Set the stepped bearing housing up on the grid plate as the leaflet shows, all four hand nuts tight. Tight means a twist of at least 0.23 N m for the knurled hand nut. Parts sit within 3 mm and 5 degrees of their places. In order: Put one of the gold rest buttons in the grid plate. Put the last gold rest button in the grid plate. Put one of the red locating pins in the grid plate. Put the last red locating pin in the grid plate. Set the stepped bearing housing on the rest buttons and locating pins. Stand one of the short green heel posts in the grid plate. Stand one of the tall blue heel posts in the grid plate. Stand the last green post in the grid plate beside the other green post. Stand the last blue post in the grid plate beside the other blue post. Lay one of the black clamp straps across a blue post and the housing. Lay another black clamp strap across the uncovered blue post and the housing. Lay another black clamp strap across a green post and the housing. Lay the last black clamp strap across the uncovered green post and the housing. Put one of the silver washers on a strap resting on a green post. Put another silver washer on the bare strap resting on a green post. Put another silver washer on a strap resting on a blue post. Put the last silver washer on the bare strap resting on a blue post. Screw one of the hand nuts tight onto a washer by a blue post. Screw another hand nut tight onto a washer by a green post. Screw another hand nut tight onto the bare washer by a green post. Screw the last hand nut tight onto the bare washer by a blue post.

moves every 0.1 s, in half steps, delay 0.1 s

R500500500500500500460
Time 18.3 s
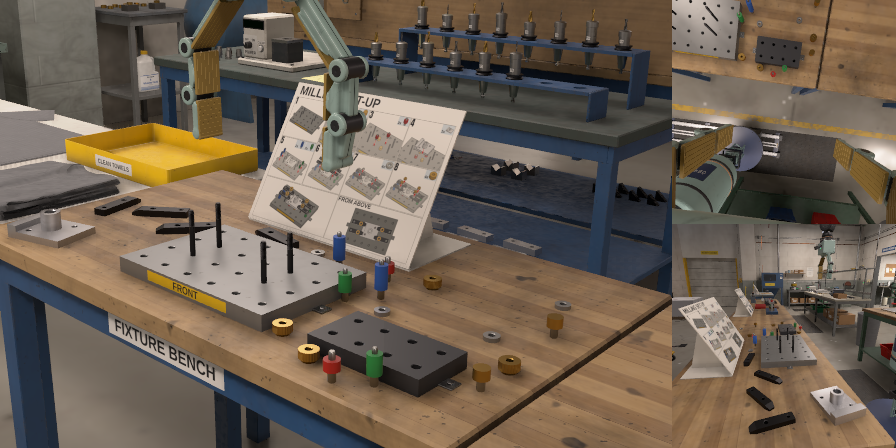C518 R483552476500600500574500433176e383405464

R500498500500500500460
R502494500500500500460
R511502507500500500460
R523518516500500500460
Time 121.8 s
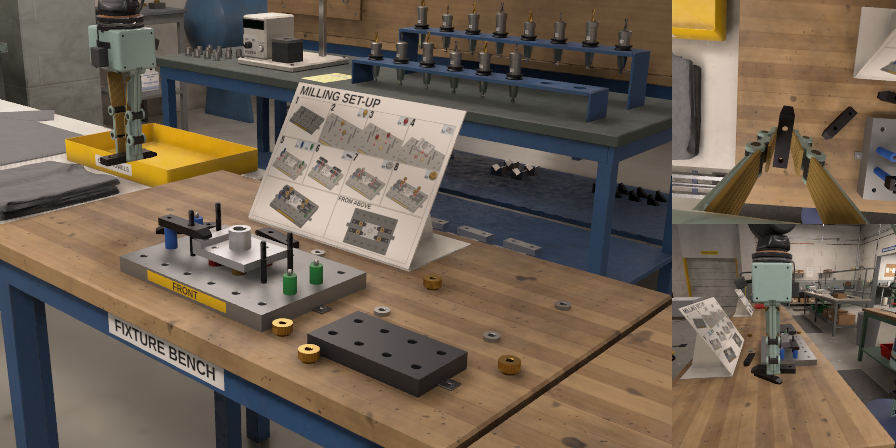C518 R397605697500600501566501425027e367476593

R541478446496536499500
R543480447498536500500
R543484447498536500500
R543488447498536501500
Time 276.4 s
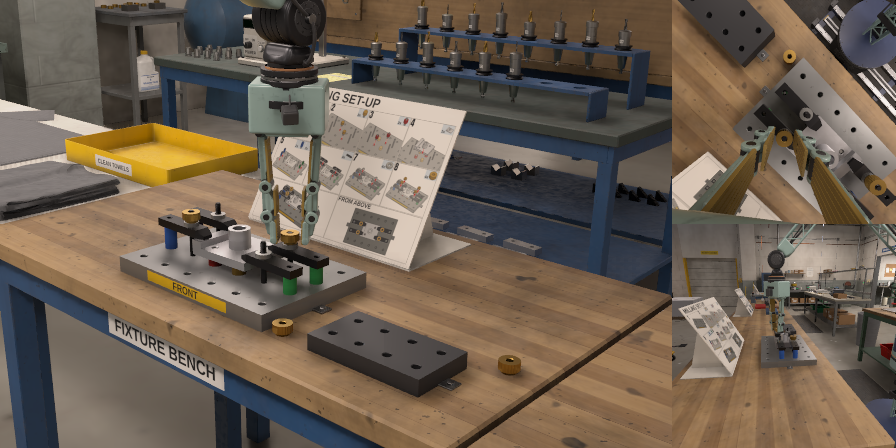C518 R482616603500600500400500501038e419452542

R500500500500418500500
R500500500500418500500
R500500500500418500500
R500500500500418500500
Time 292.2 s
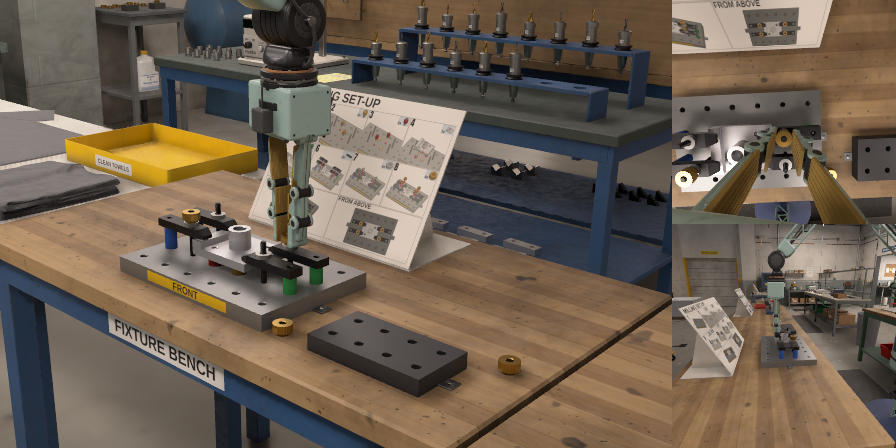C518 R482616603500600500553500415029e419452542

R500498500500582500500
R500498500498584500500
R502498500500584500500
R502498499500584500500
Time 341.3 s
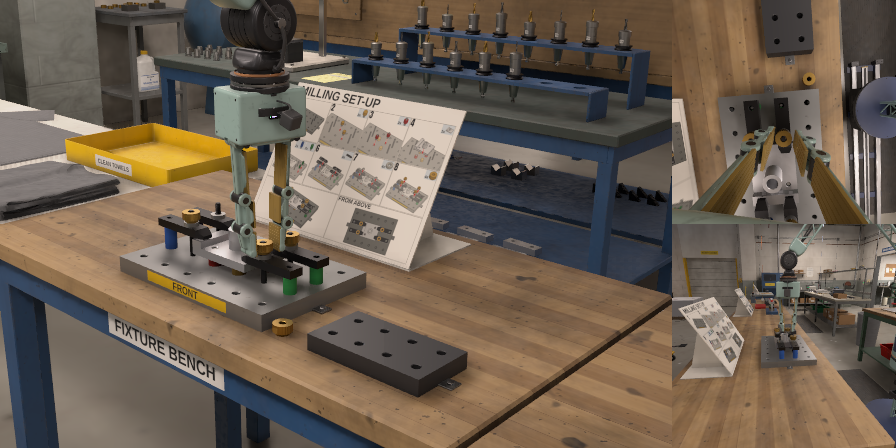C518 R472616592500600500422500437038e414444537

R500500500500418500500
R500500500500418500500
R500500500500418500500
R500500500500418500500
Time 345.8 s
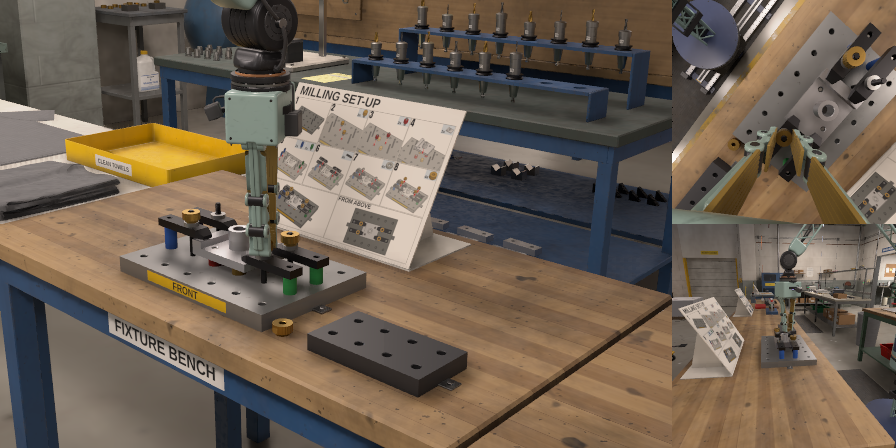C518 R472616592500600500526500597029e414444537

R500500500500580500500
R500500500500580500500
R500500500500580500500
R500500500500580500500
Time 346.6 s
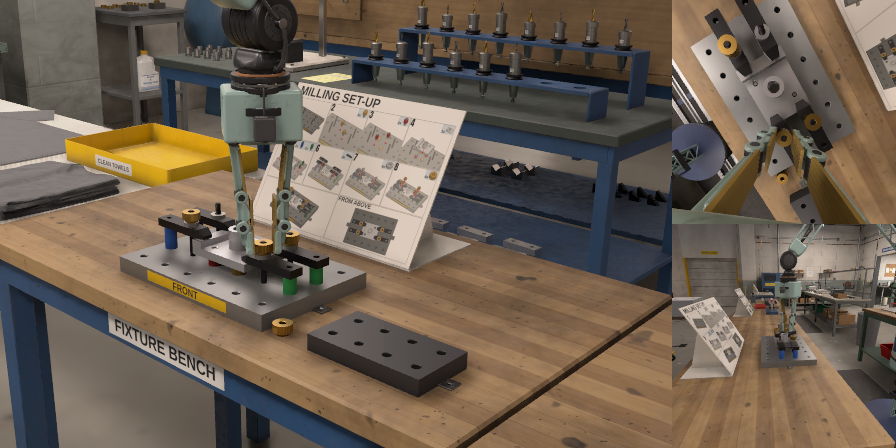C518 R472616592500600500600500509029e414444537

R500500500500580500500
R500500500500580500500
R500500500500580500500
R500500500500580500500
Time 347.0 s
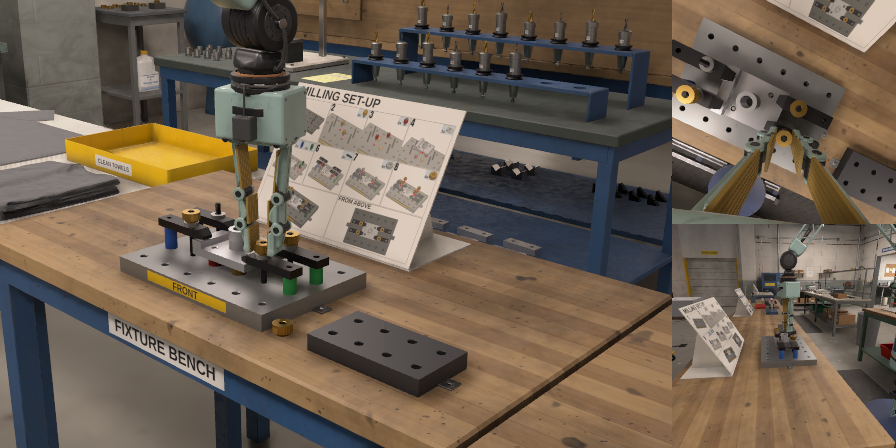C518 R472616592500600500591500458029e414445537

R500500500500580500500
R500500500500580500500
R500500500500580500500
R500500498500580500500
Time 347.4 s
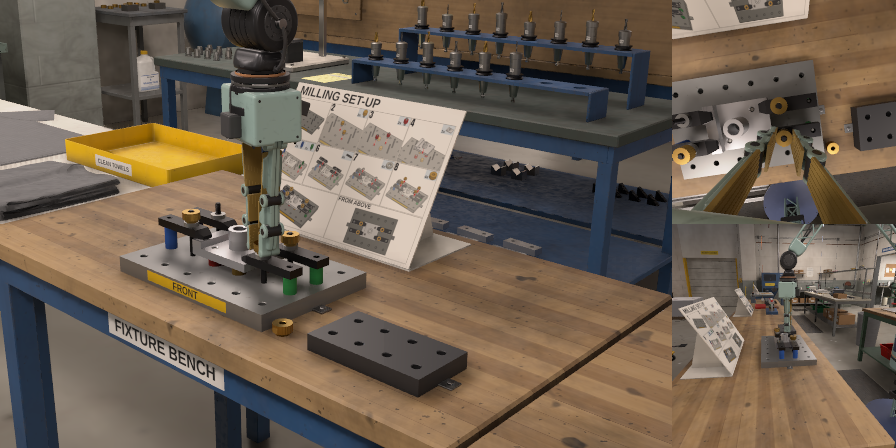C518 R472616592500600500544500410029e414445537

R500500498500580500500
R500500498500580500500
R500500500500580500500
R500500500500582500500
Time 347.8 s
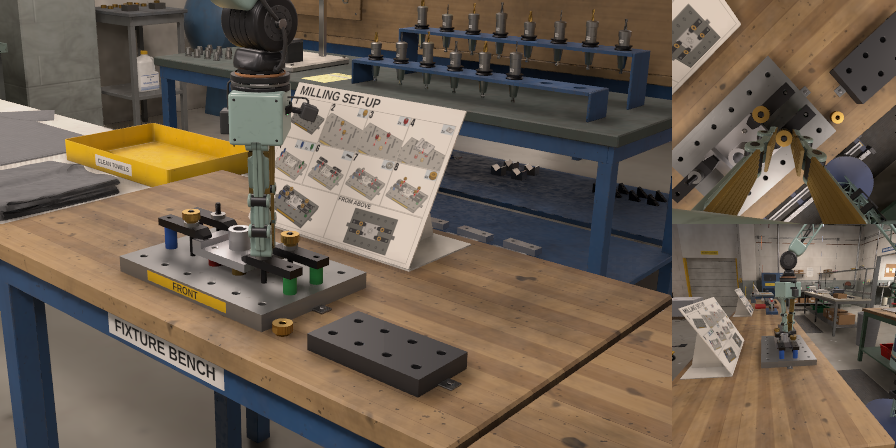C518 R472616592500600500487500401029e414445537

R500500498500584500500
R500500498500584500500
R500498498500584500500
R500498498500584500500
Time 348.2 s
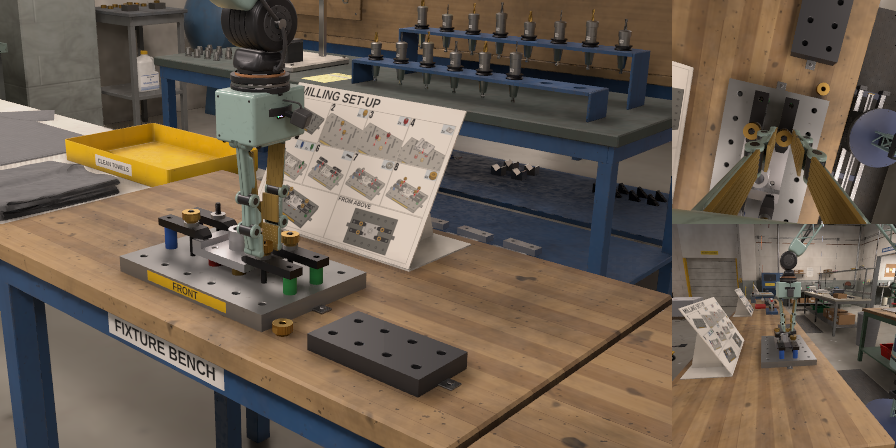C518 R472616592500600500433500426030e414445537

R500498500500584500500
R500498500500582500500
R500498500500582500500
R500498500500584500500
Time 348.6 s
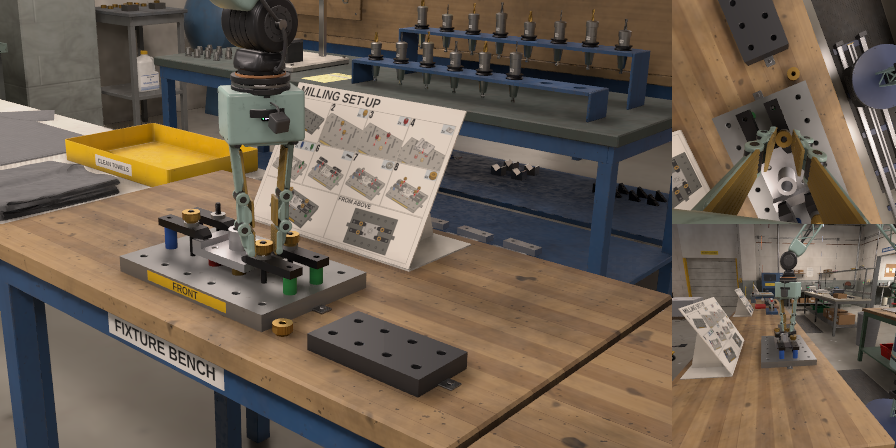C518 R472617591500600500405500470030e414445537

R500498500500578500500
R500498500500548500500
R500498500
hold
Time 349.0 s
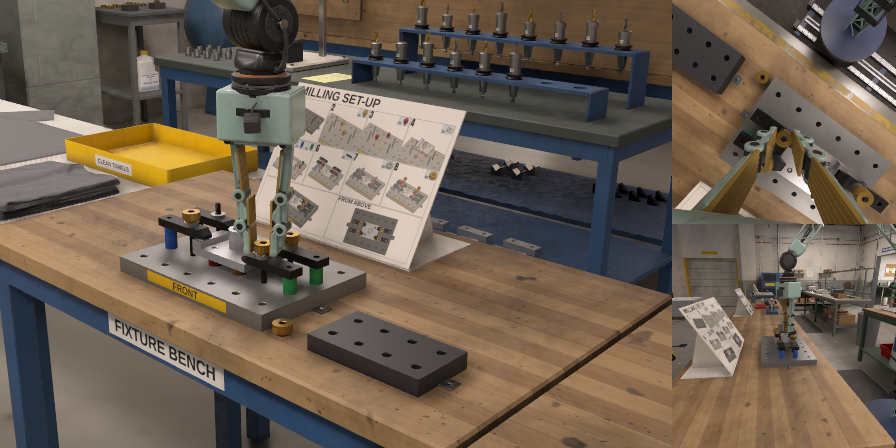C518 R472617591500600500403500525030e414445537

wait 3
R500496500
hold
hold
R502494500500502500510
R502494500500502500509
hold
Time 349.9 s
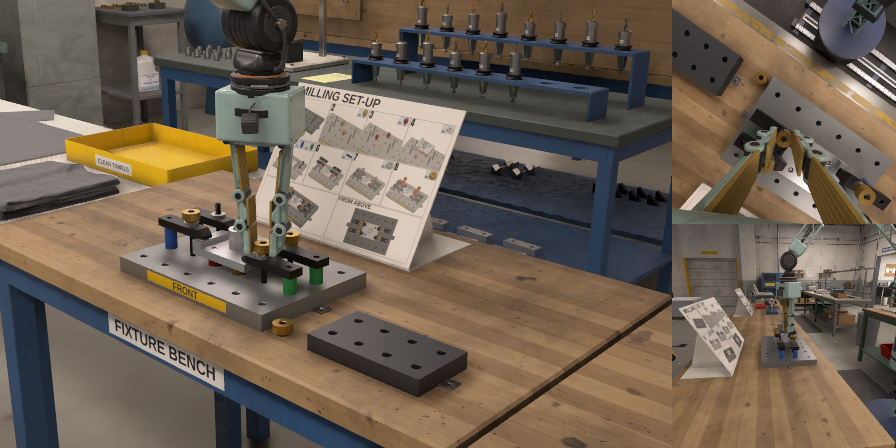C518 R472617592500600500404500528030e414445537

R500496500
hold
hold
hold
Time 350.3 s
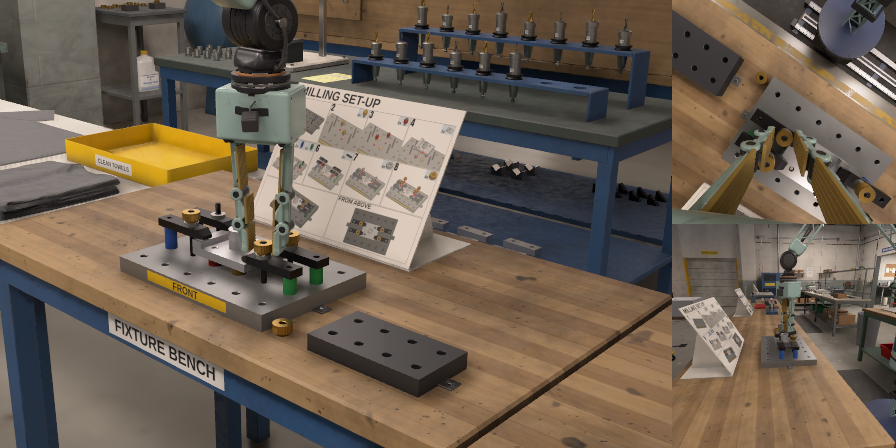C518 R472616592500600500404500528039e414444537

hold
hold
hold
R500502500
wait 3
R500488500
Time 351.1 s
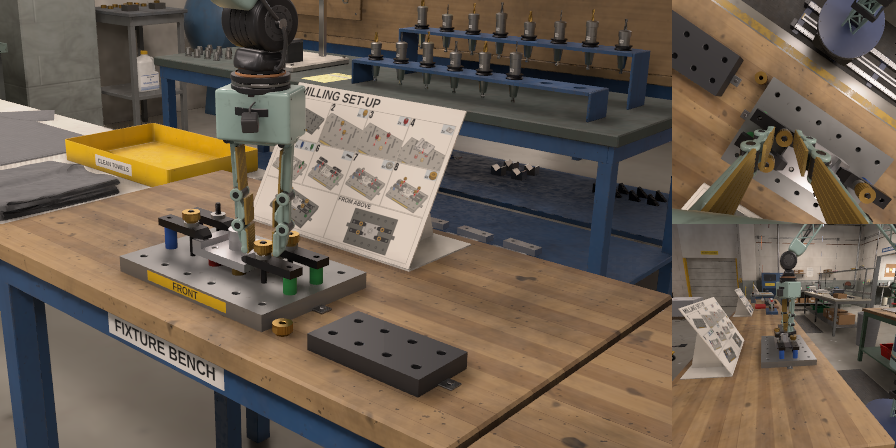C518 R472616592500600500404500528039e414445537

R501476496500498500500
R503466486500488500500
R506468475500476500510
R510476467500468502500
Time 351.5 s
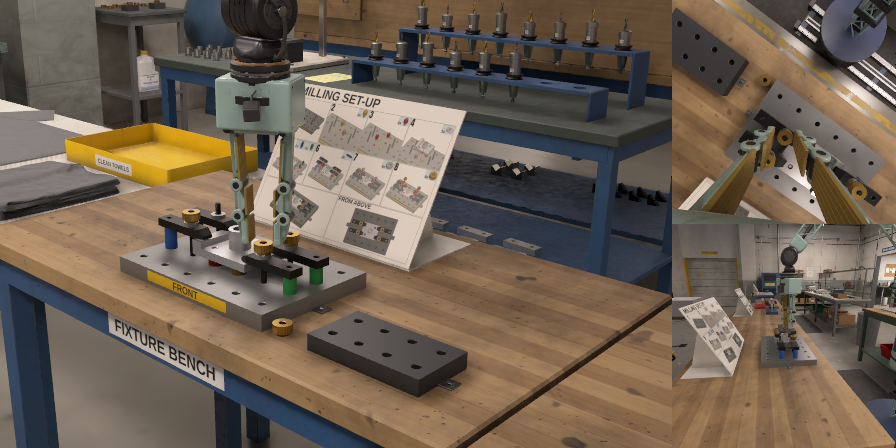C518 R472611590500600500403500522039e412442535

R511484463500464502500
R511494462498464500500
R512498460498464500500
R512498460500464500500
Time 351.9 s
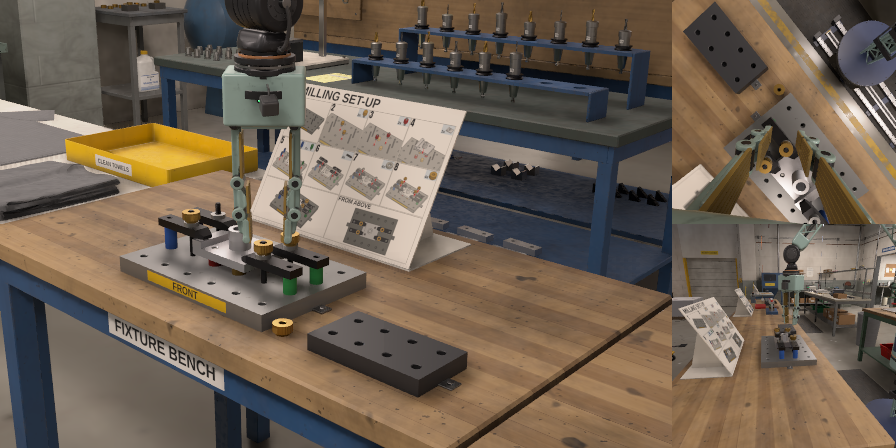C518 R474608582500600500400500496049e413438529

R511500462500462502500
R511500462498462500500
R513502462498464500500
R511504462498464500500
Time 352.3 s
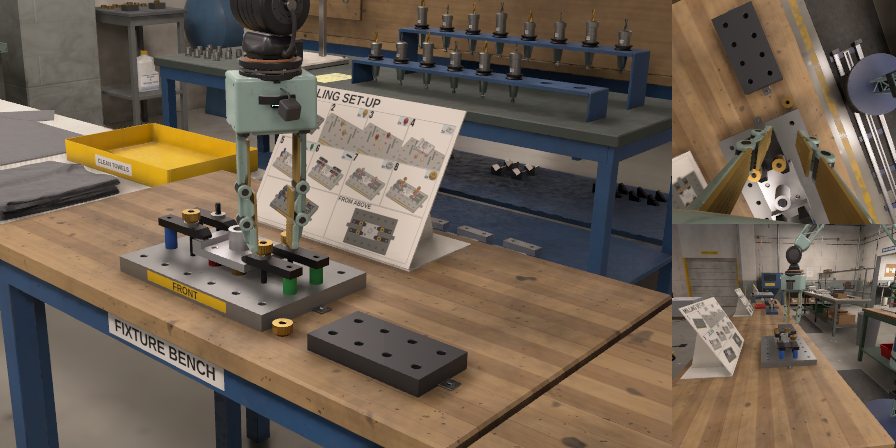C518 R477608573500600501405500468049e414437524

R512508460498464500500
R511518462498464500500
R511526462500464500500
R511540463500466500500
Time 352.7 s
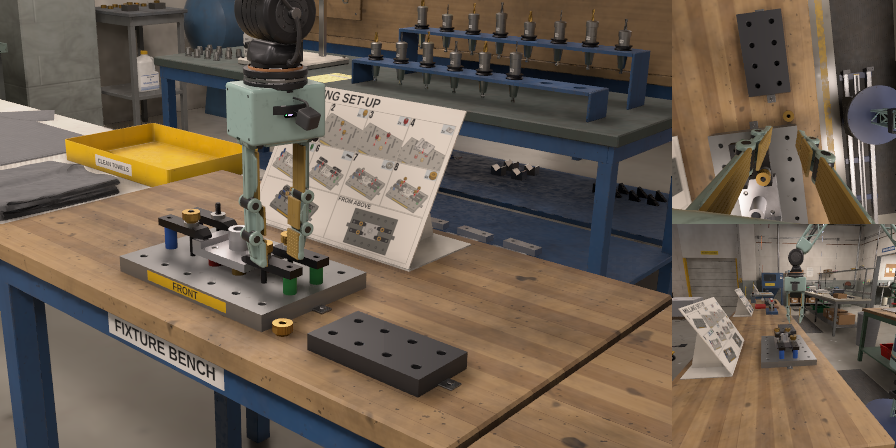C518 R479610566500600500416500447049e417436521

R510552465498468500500
R505560477498478500500
R503558488498490500500
R503542497
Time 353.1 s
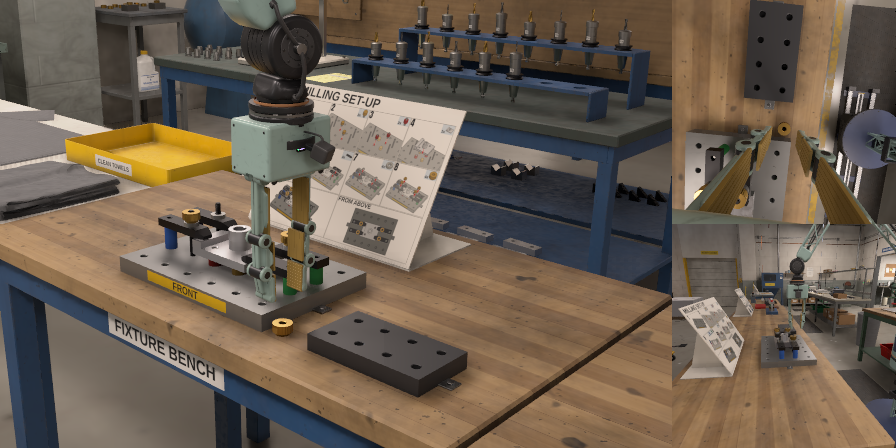C518 R481622559499600500430499428049e423441520

R500526500500500498500
R500510500500500498500
hold
hold
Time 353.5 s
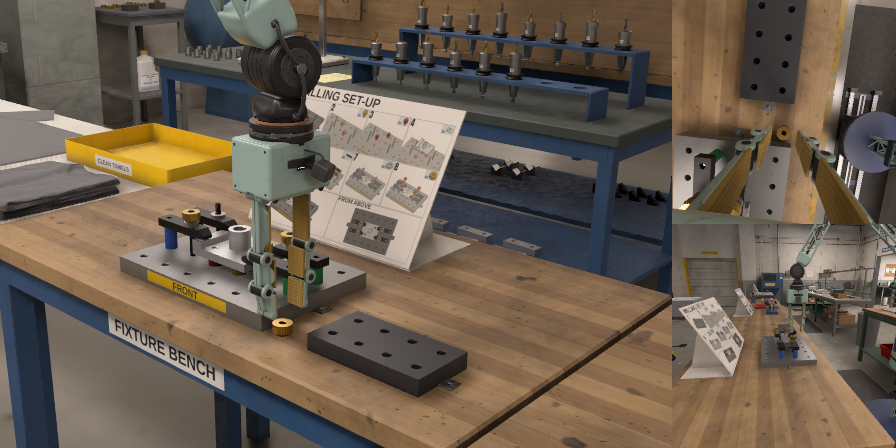C518 R481627559500600500431500428049e426445522

hold
hold
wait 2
R500510500
R500520500
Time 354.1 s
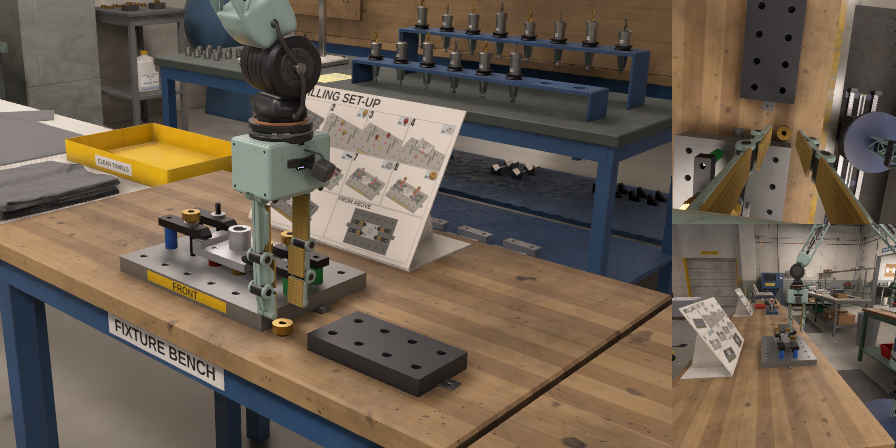C518 R481627559500600500431500428049e426445522

R500532500
R498536500
R500532500
R500520500
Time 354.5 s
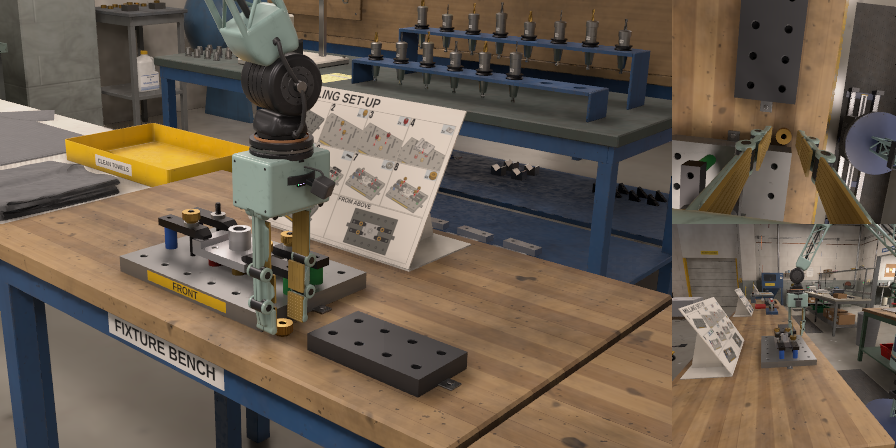C518 R481633559500600500431500428049e429449524

R500508500
hold
hold
R500500500500500500460
R500500500500500500460
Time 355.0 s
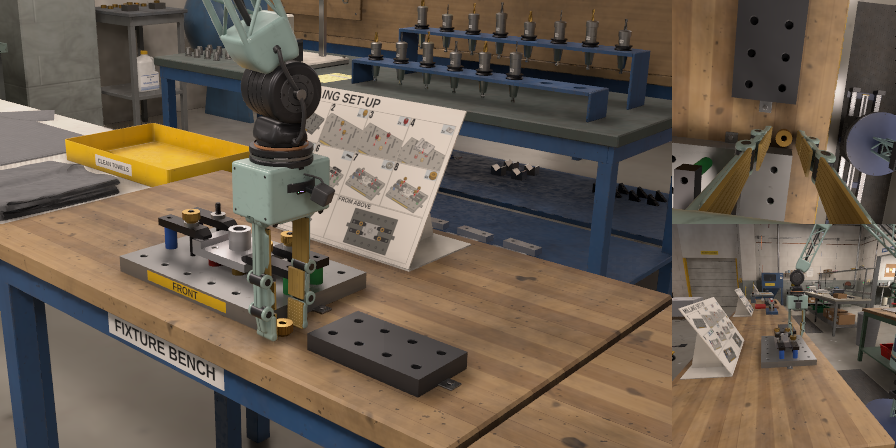C518 R481636559500600500431500428049e430450525

R500500500500500500460
R500500500500500500466
hold
hold
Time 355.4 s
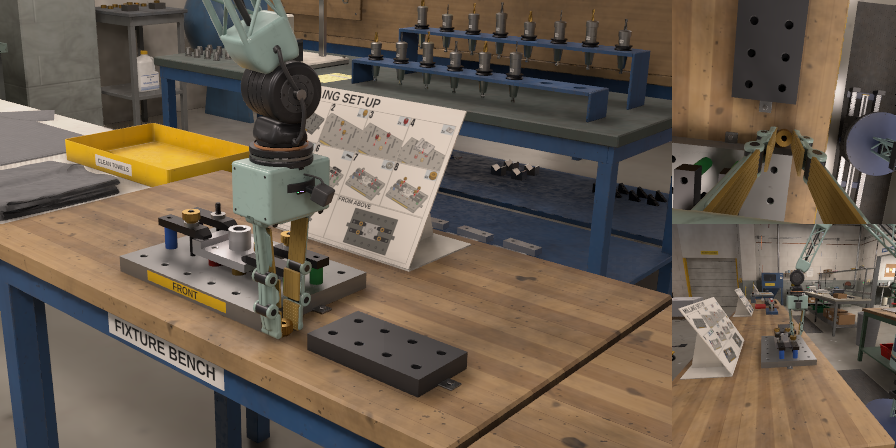C518 R481636559500600500431500428029e430450525

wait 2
R500486500
R500470502500498500500
R496444507500490500500
R492426515500482500500
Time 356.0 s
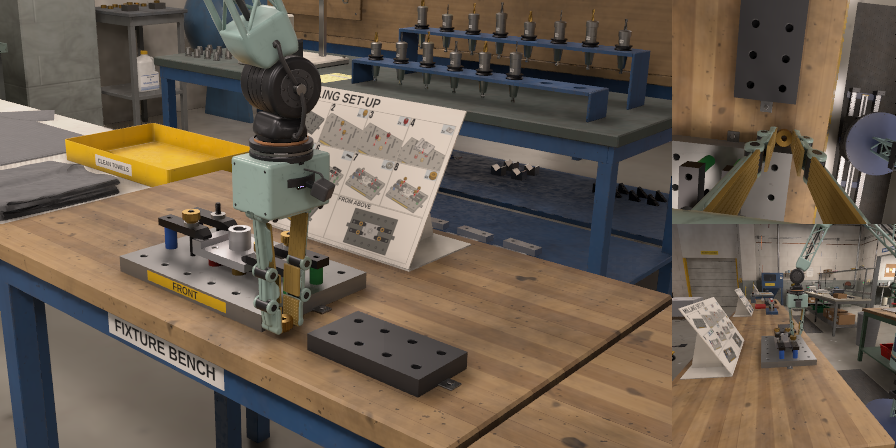C518 R481633559500600500431500428029e429448524

R489426522500472502500
R487440528500466502500
R488458532500464502500
R486464532500462500500
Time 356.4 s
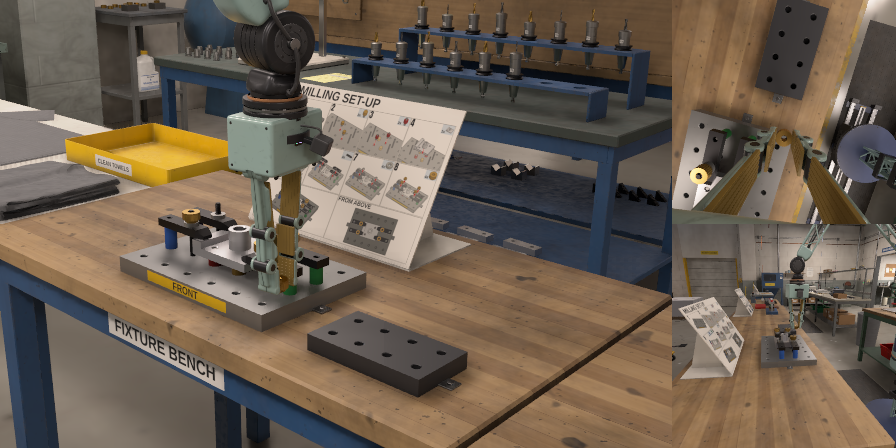C518 R479618563500600500446500416029e420440522

R487474530500462500500
R487480530500462502500
R486480532500462502500
R488482532500462500500
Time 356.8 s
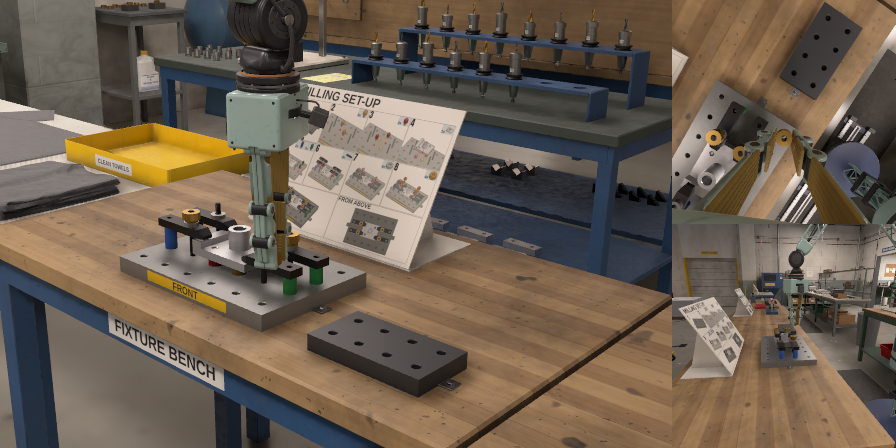C518 R476613569500600500469500405029e416437524

R486484532502464500500
R485488529502464500500
R487488530502462500500
R487488530500462500500
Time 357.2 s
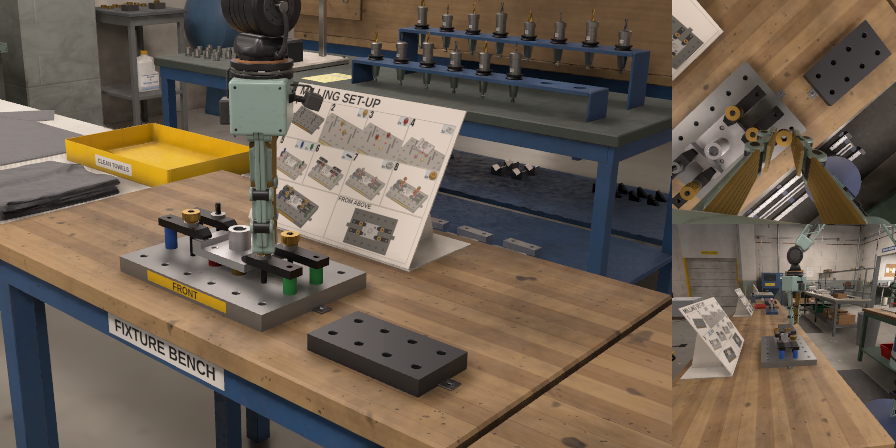C518 R473609576500600500500500400029e412437526

R486490532500464500500
R486494532500464500500
R487494530501462502500
R487494530501462502500
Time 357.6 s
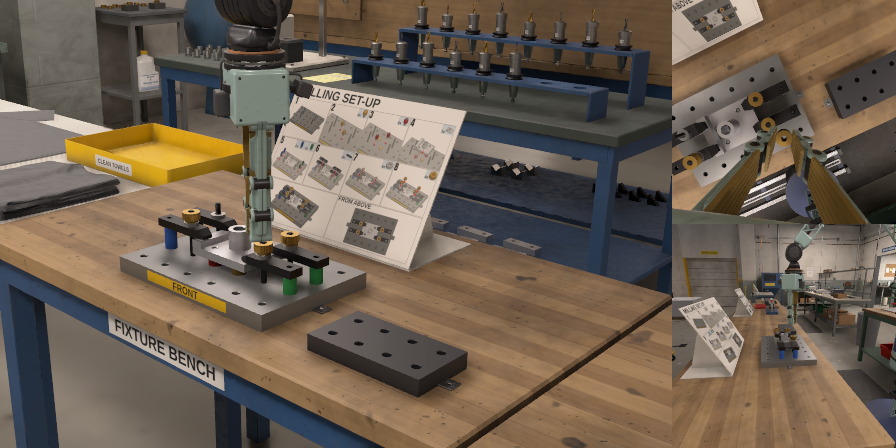C518 R470607583501600499527499404029e410437529

R487494530502464500500
R486496532502464500500
R487496530502462500500
R487496530500462500500
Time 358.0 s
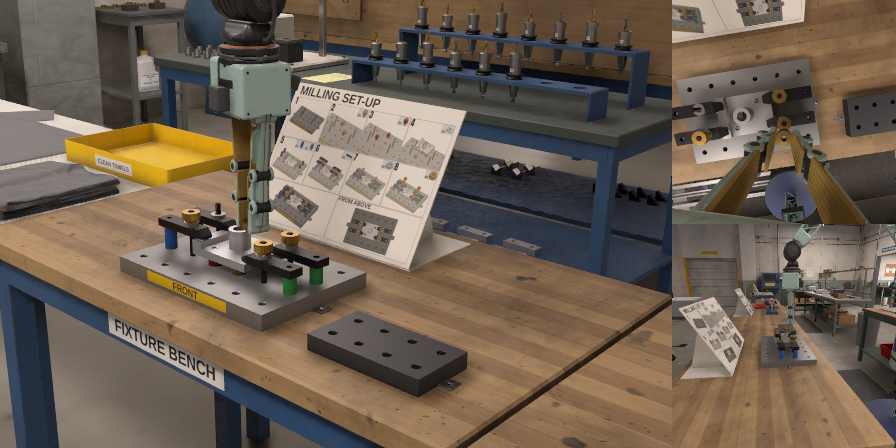C518 R468606590500600500553500415029e408437532

R484498531500464500500
R486498532500464500500
R487498530502464500500
R487498530502462500500
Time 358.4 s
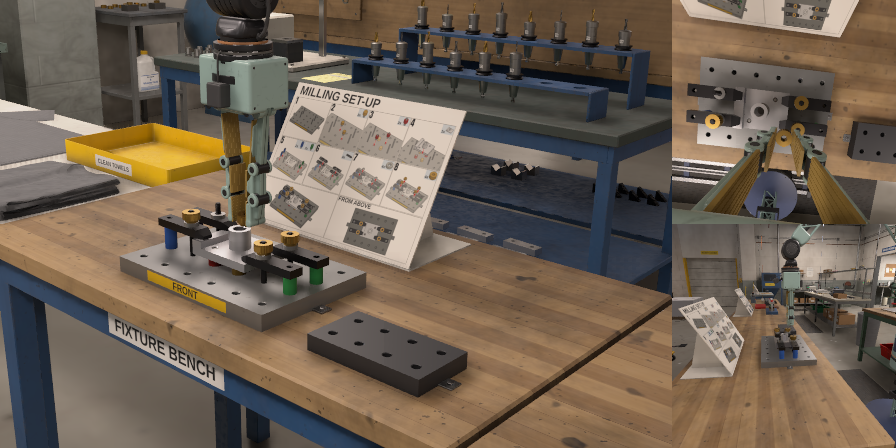C518 R465605596500600499575500434029e406438536

R487500530502462500500
R486500532502462500500
R486498532502464500500
R486496532500464500500
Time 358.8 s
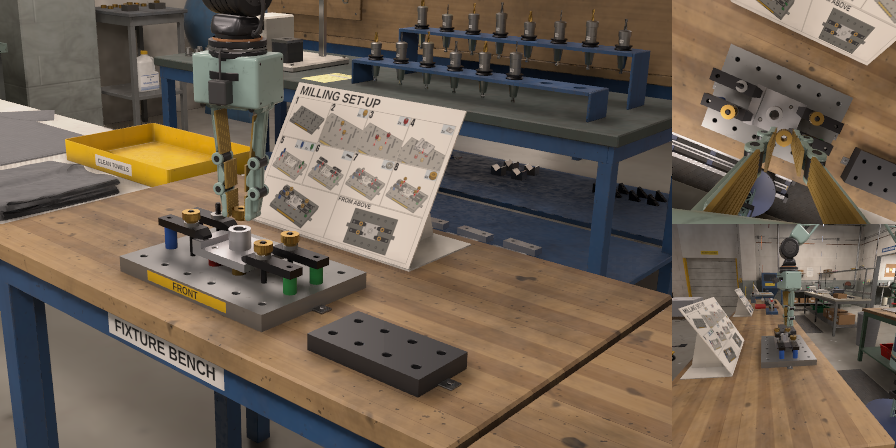C518 R462605603500600500591500458029e404439539

R487498530500462500500
R487498530502462500500
R487498530502464500500
R484498531502464500500
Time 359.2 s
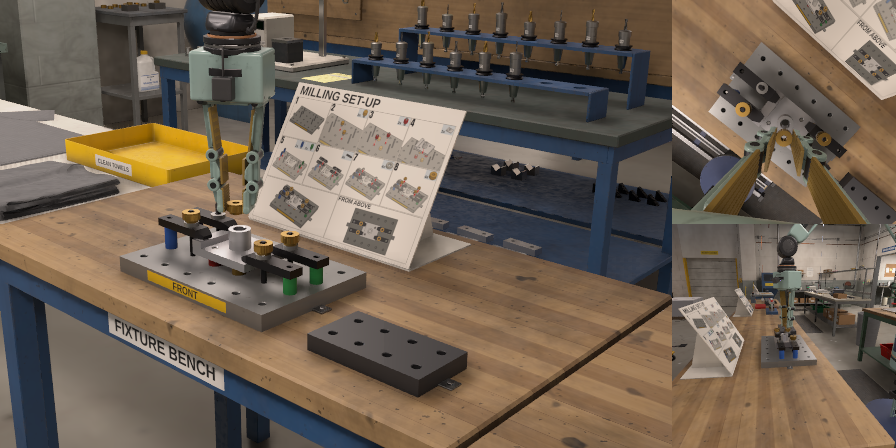C518 R459605609500600500599500484029e403441543

R485498529502462499500
R487498530500462498500
R487498530500464500500
R486500532500464500500
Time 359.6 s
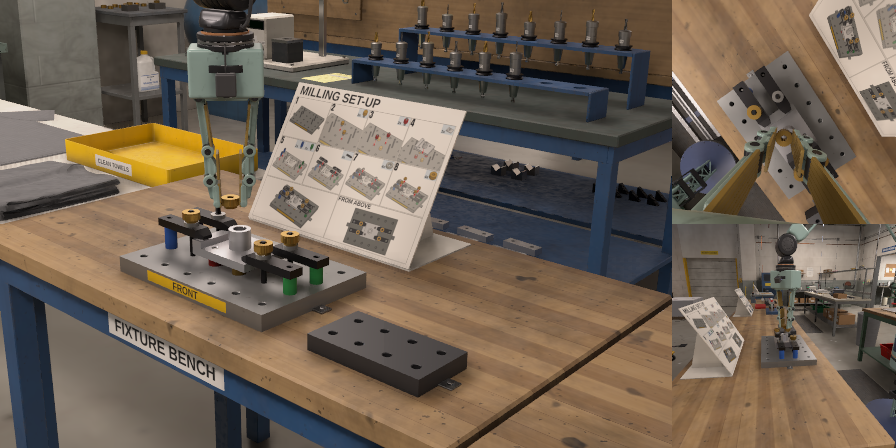C518 R456604616500600500599500513029e400442546

R487498530502462500500
R487498530502462500500
R486498532502462500500
R486498532500464500500
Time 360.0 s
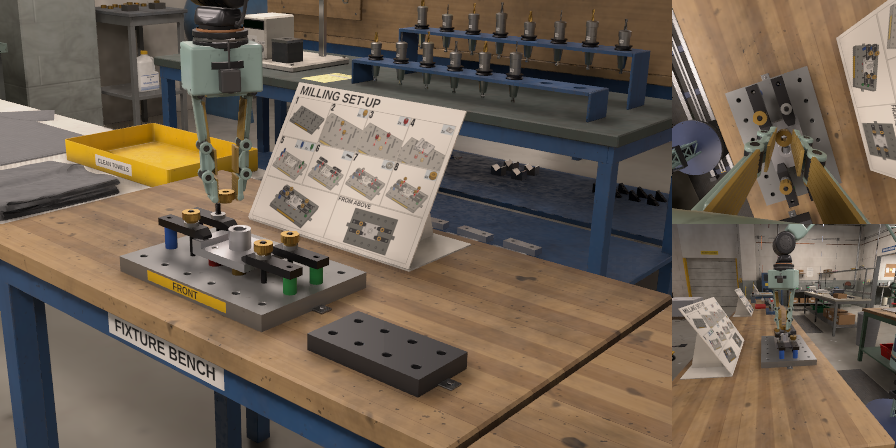C518 R454604621500600500593500536029e399444550

R487498530500464500500
R487498530502464500500
R488498526502468500500
R489498522502472500500
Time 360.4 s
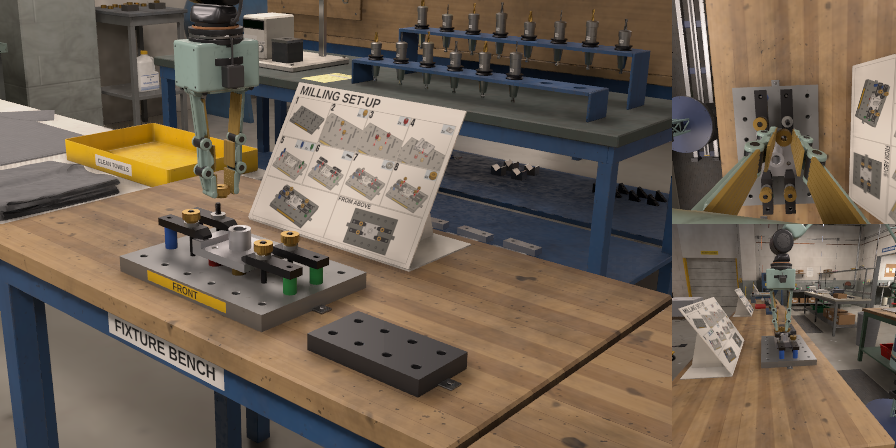C518 R451603629500600500577500563029e397446553

R492500517502480500500
R495500511500486500500
R499504506
R500508502500498500500
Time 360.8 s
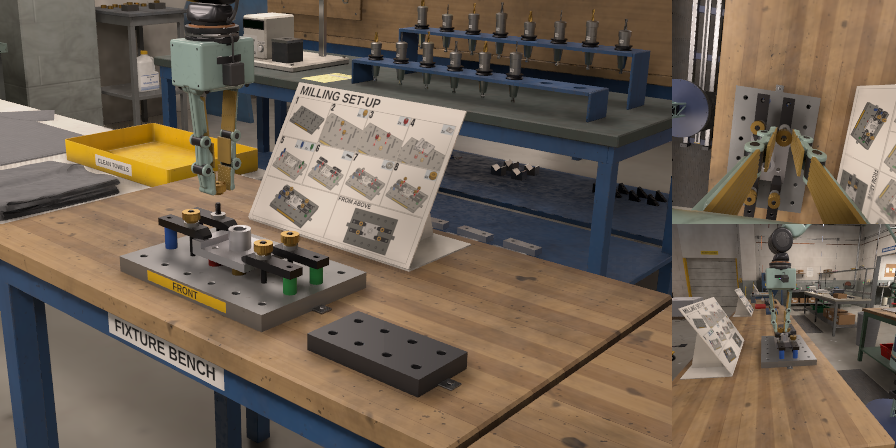C518 R449603633500600500566500575029e396447555

hold
hold
hold
R500500500
